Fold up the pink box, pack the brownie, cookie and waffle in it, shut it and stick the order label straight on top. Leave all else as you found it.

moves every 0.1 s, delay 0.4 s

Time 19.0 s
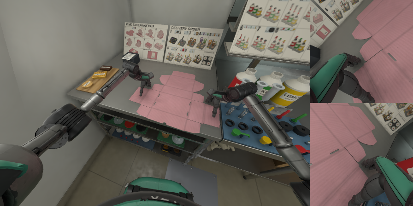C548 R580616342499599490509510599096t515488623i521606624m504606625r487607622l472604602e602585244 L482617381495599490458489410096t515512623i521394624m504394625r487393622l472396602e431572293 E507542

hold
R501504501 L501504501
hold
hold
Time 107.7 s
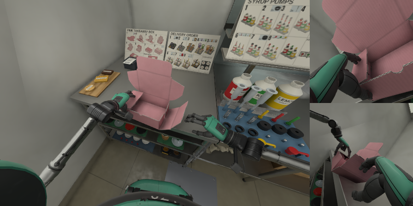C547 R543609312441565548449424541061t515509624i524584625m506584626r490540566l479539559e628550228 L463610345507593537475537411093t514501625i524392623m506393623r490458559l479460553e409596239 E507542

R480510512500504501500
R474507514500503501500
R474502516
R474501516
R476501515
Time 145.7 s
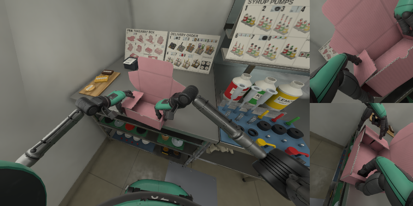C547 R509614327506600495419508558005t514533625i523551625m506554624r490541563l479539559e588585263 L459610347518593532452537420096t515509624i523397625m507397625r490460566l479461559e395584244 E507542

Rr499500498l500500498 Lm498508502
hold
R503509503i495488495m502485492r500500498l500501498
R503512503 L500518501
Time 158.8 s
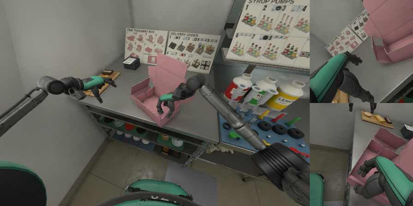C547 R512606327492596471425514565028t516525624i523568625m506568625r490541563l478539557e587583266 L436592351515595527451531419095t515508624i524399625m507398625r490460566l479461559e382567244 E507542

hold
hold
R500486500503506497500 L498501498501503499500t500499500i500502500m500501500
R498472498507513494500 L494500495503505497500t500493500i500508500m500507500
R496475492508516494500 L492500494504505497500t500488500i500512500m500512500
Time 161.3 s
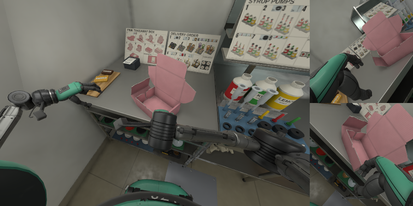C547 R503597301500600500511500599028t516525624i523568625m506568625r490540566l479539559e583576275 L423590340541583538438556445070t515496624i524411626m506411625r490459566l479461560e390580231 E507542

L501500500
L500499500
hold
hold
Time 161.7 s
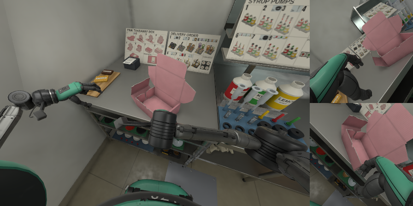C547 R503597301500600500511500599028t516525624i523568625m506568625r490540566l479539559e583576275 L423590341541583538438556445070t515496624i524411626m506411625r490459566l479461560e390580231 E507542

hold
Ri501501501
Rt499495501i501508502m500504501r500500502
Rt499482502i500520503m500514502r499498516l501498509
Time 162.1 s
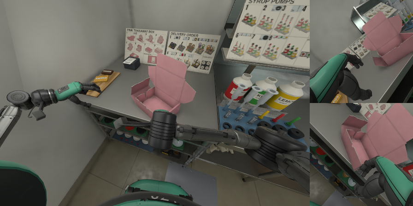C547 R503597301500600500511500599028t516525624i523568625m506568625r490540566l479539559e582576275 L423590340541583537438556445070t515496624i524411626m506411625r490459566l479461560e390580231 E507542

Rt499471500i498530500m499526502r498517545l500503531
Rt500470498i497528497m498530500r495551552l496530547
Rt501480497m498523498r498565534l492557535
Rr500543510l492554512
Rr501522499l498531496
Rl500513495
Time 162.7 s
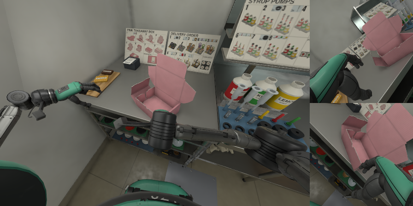C547 R503597301500600500511500599074t514503626i523595627m506589628r489545601l480538582e582576275 L423590340541583537438556445070t515496624i524411626m506411625r490459566l479461560e390580231 E507542

Rm500501500l501508496 B501501499
Rl500506497 B506506495
R501501502 B515515489
B525523483
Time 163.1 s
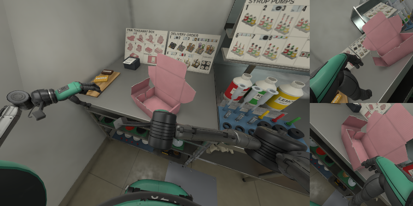C547 R503597301500600500511500599096t515488623i521604625m504606626r488604622l472597606e583576275 L423590340541583537438556445070t515496624i524411626m506411625r490459566l479461560e390580231 E507542

B532530478
B537535474
B539536472
B538535473
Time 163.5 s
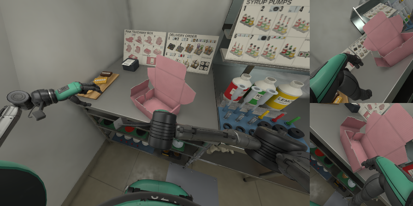C547 R502596301500600500511500599096t515488623i521604625m504606626r487606622l472605602e582576276 L423589341541583538438556445070t515496624i524411626m506411625r490459566l479461560e390580230 E507542

B534533475
B529528479
B521520485
B512511492
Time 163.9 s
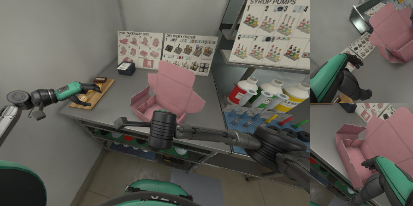C547 R503597301500600500511500599096t515488623i521604625m504606626r487606622l472605602e584575273 L423590340542583537438556444070t515496624i524411626m506411625r490459566l479461560e392580227 E507542

hold
hold
hold
hold
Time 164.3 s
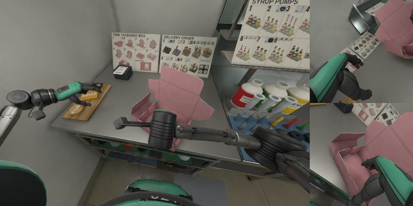C547 R503597300500600499511501599096t515488623i521604625m504606626r487606622l472605602e584575273 L423591340542583537438556444070t515496624i524411626m506411625r490459566l479461560e392580228 E507542

hold
hold
hold
hold
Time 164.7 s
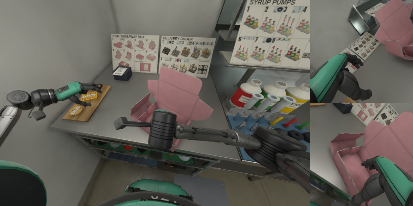C547 R503597301500600500511500599096t515488623i521604625m504606626r487606622l472605602e582576275 L423590340541583538438556445070t515496624i524411626m506411625r490459566l479461560e390580231 E507542

R502508500500501500500t500504501i500496500m500495499r500496500l500496502
R501515501500502500500i500496500
R501518501500503500500t500506501i500497500m500495500r500496500
R502518501500503500500t499506501m500494501r500496500
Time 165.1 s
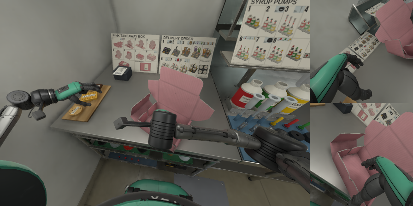C547 R503597301500600500511500599096t515488623i521604625m504606626r487606622l472605602e582576275 L423590340541583537438556445070t515496624i524411626m506411625r490459566l479461560e390580231 E507542

R502518500500502501500t499505500i500503498m500494500
R502516500500502501500t500504500i500505498m500495500r500496500l500503499
R502515500t500503500i500509498m500495500r500496500l500504498
R501514501500501500500t500504500m500495500r500496500
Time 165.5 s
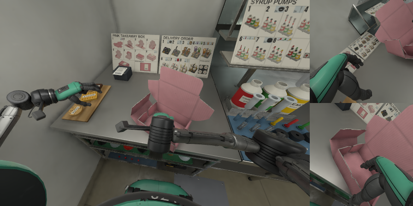C547 R503602301500600500514500599089t516494624i521595627m504601625r488601622l472601604e583577273 L423590340541583537438556445070t515496624i524411626m506411625r490459566l479461560e390580230 E507542

R501513501t500504500m500495500r500496500
R501512501t500504500m500495500r500496500
R502508501t500503500m500495500r500496500
Rt500503500m500495500r500496500
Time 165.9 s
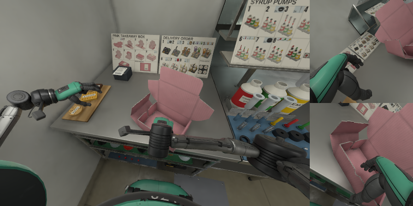C547 R503609300500600500517500599082t515499625i521599626m504593625r488596622l472604602e584579271 L423590340541583537438556445070t515496624i524411626m506411625r490459566l479461560e390580231 E507542

Rt500503500m500495500r500496500
Rt500503500m500495500r500496500
Rt500503500m500495500r500496500
Rt500503500m500495500r500496500
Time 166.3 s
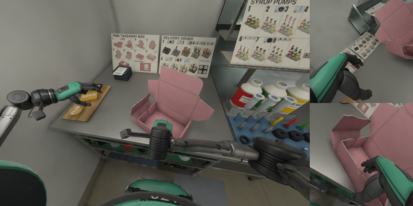C547 R503613301500600500517500599076t515504625i521602626m504587625r488591622l472605602e584581270 L423590340541583537438556445070t515496624i524411626m506411625r490459566l479461560e390580231 E507542

Rt500503500m500495500r500496500
Rt500503500m500495500r500495500
Rt500503500m500495500r500495500
Rt500503500m500495500r500495500
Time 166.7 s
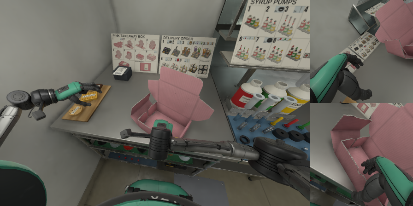C547 R503613300500600500517500599069t515507625i521602625m504581625r488586622l472605602e584581269 L423590340541583537438556445070t515496624i524411626m506411625r490459566l479461560e390580231 E507542

Rt500503500m500495500r500495500
Rt500503500m500495500r500495500
Rt500503500m500495500r500495500
Rm500495500r500494500
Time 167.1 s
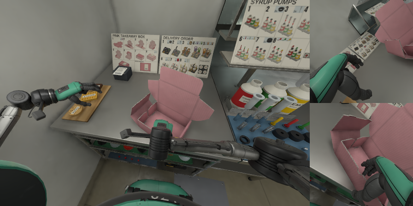C547 R503613300500600500517500599063t515511625i521602625m504574625r488580622l472605602e584581269 L423590340541583537438556445070t515496624i524411626m506411625r490459566l479461560e390580231 E507542

Rt500503500m500495500r500494500
Rm500495500r500494500
Rt500503500m500495500r500494500
Rt500503500m500495500r500494500
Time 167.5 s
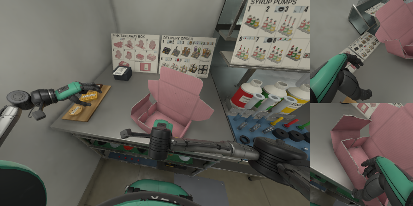C547 R503613300500600500517500599056t515514625i521602625m504568625r488574622l472605602e584581269 L423590340541583537438556445070t515496624i524411626m506411625r490459566l479461560e390580231 E507542

Rt500503500m500495500r500494500
Rt500503500m500495500r500494500
Rt500503500m500495500r500494500
Rt500504500m500495500r500494500
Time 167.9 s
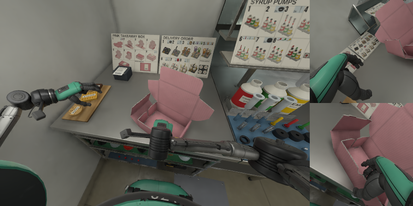C547 R503613300500600500517500599050t515517625i521602625m504561625r488566622l472605602e584581269 L423590340541583537438556445070t515496624i524411626m506411625r490459566l479461560e390580231 E507542

Rm500495500r500494499
Rt500504500r500494499
Rt500504500r500495500
Rt500504500
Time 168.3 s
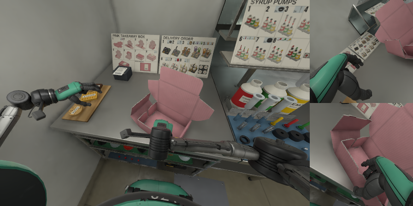C547 R503613300500600500517500599043t515521625i521602625m504555626r488558622l472605602e584581269 L423590340541583537438556445070t515496624i524411626m506411625r490459566l479461560e390580231 E507542

Rt500504500
Rt500505500
hold
Rt500504500
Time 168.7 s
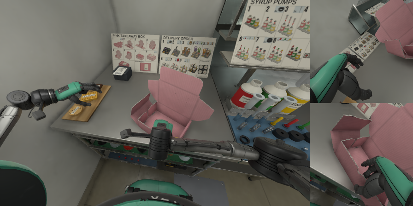C547 R503613300500600500517500599036t515525625i521602625m504551626r488552622l472605602e584581269 L423590340541583537438556445070t515496624i524411626m506411625r490459566l479461560e390580231 E507542

Rt500504500
Rt499504500
Rt499504500
Rt500504500
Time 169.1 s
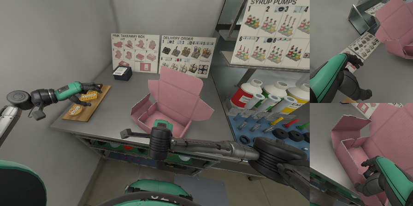C547 R503613300500600500517500599031t515530625i521602625m504551626r488551622l472605602e584581269 L423590340541583537438556445070t515496624i524411626m506411625r490459566l479461560e390580231 E507542

Rt500505500
R500500501t500505500
Rt500505500
Rt501505498i500499501m500498499r500521500
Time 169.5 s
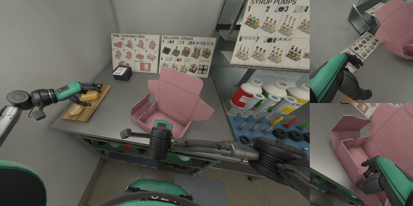C547 R503613300500600500517500599027t515535625i521602625m504551626r488551622l472605602e584581269 L423590340541583537438556445070t515496624i524411626m506411625r490459566l479461560e390580231 E507542

Rt501510495i500495501m500495497l500499500
Rt501514493i500492502m500493497
R500501504500498500500
R496501509500493500500t500511496m500493497e497494507
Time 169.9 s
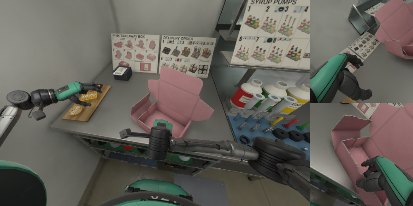C547 R503613301500600500517500599023t515539625i521602625m504552626r488551622l472605602e584581270 L423590340541583537438556445070t515496624i524411626m506411625r490459566l479461560e390580231 E507542

R493501514500490500500t500509496m501492496l501482507e497492509
R492501516500489500500i500499500
R491500516500489501500
R491500516500489501500t499508497l500495501
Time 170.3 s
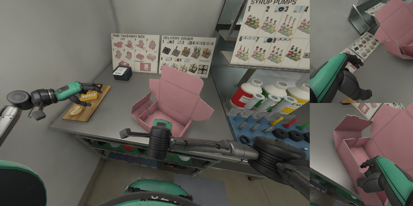C547 R502613302500600500515500599015t516543623i521595627m504552626r488571622l472604602e584580270 L423590340541583538438556445070t515496624i524411626m506411625r490459566l479461560e390580231 E507542

R492500516500488500500
R492500516500488500500t498507497
R492500516500489501500t500510496m500495498l500499500
R492501515500489501500m500496498
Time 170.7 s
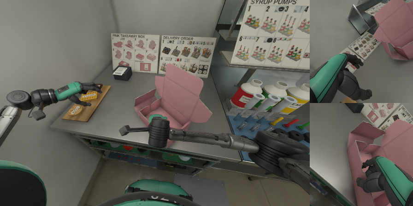C547 R498613308500600500498500600013t517544622i521593627m504551625r488572622l473586609e585577272 L423590340541583537438556445070t515496624i524411626m506411625r490459566l479461560e390580230 E507542

R492501515501489500500l500499500
R492500516501490500500l500499500
R495500512500493501500l500499500
R498500506500497501500l500499500
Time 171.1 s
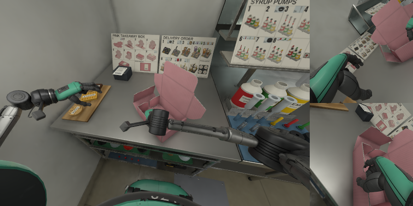C547 R494613314500600499481501598011t518546622i520594627m504550625r488572622l472584609e584575275 L423590340541583537438556445070t515496624i524411626m506411625r490459566l479461560e390580230 E507542

Rl500499500
Rl500499500
Rl500499500
R501501500500497500500l500499500
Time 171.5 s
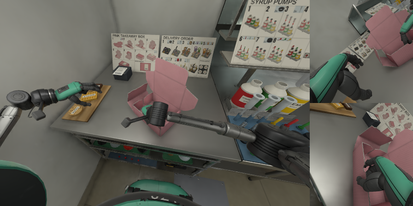C547 R491613320500600500469500595010t519548621i520594627m504550625r488572622l472583609e583573276 L423590340541583537438556445070t515496624i524411626m506411625r490459566l479461560e390580230 E507542

R502501500500492500500l500499500e502494503
R502501500500489500500l500499500
R502501500500489500500l500499500
R501501499500488500500l500498500
R501500500500488500500
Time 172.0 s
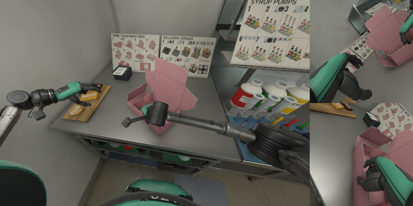C547 R491613320500600500467500594010t519548621i520594627m504550625r488572622l472581609e584573276 L423590340541583537438556445070t515496624i524411626m506411625r490459566l479461560e390580231 E507542

R502500500500489500500
R502501500500489500500l500498500
R502501499499488501500
R502501500499488501500
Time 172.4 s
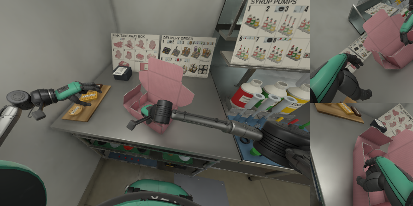C547 R491613319500600500452500588010t519548621i520594627m504550625r488572622l472580609e587570276 L423590340541583537438556445070t515496624i524411626m506411625r490459566l479461560e390580230 E507542

R501500500500489500500l500498500
R501501500500489500500
R501501500500488500500
R502501500500488500500l500498500
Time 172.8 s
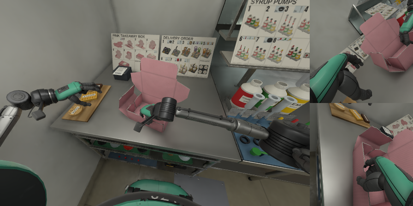C547 R491613319500600500437500578010t519548621i520594627m504550625r488572622l472578609e590568276 L423590340541583537438556445070t515496624i524411626m506411625r490459566l479461560e390580230 E507542

R502500500500491500500
hold
Rl501498500
hold
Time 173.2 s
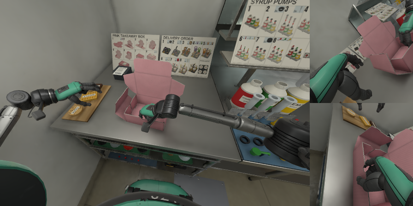C547 R491613318500600500425500566010t519548621i520594627m504550625r488572622l472576609e592566276 L423590340541583537438556445070t515496624i524411626m506411625r490459566l479461560e390580230 E507542

hold
Rt498502499m500499499r500501500l500501501
Rt497484503i500497500m500515502r500508500l500505501
Rt497466504i501499499m499529502r500514500l500516500
Rt497461503i501499498m500536500r500514500l500516499
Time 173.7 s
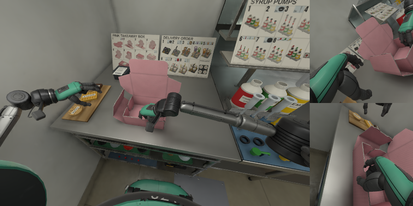C547 R491613318500600500420500560009t519548621i520594627m504550625r488572622l473573609e592565276 L423590340541583537438556445070t515496624i524411626m506411625r490459566l479461560e390580231 E507542

Rt499471500i500498498m500524498r500511500l500511498
Rm501512498
hold
hold
R501501501500501500500
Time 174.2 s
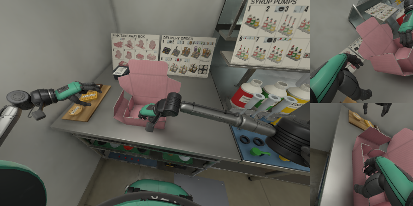C547 R491612318500600500420500560051t516519625i521592626m503578627r488584622l472588610e592565276 L423590340541583537438556445070t515496624i524411626m506411625r490459566l479461560e390580231 E507542

R500501501500504500500
R500501501500506501500
R501501501500507501500e495500503
R501498501500506500500
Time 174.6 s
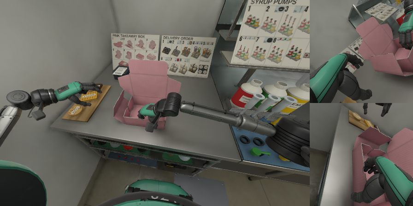C547 R491612318500600500420500560070t515504624i521589625m504589625r488590622l472592608e592565276 L423590340541583537438556445070t515496624i524411626m506411625r490459566l479461560e390580231 E507542

R501493501
R501488500
R501482500
R502477501
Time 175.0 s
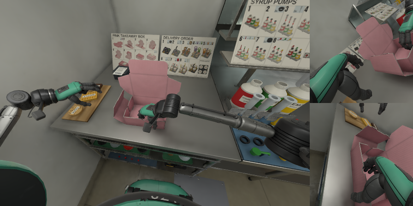C547 R491613318500600500425500566070t515504624i521589625m504590625r488590622l472592608e592566276 L423590340541583537438556445070t515496624i524411626m506411625r490459566l479461560e390580231 E507542

R502474501
R501479501
R501490501
R501498501
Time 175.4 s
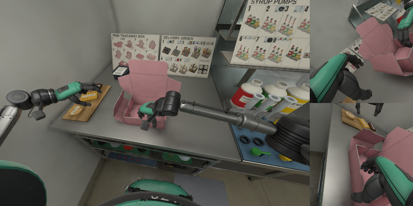C547 R491607318500600501426500568070t515504624i521589625m504590625r488590622l472592608e592564277 L423590340541583537438556445070t515496624i524411626m506411625r490459566l479461560e390580230 E507542

hold
hold
R509500519499492500500t500505500i500495500m500495500r500496500l500495501 L504503500
R515502535499485500500t500511500i500494500m500497500r500495500 L507506500500499500500
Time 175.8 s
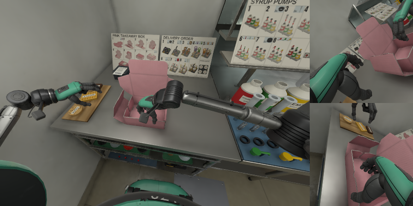C547 R491599318500600501426500568071t515504624i521590625m504590625r488590622l472592608e592561279 L423590340541583537438556445070t515496624i524411626m506411625r490459566l479461560e390580231 E507542

R516513533500487500500t500503500i500498500r500500499l500498500 L509508500
R513525522500491500500t500504500i500497500m500498500r500498500l500500499 L509508500500499500500
R509535511t500498500i500499500r500498500l500500499 L509507500500499500500
R505538503500499501500l500499500 L509507499500499500500
R503535500l500500501e497511496 L509507499500499500500
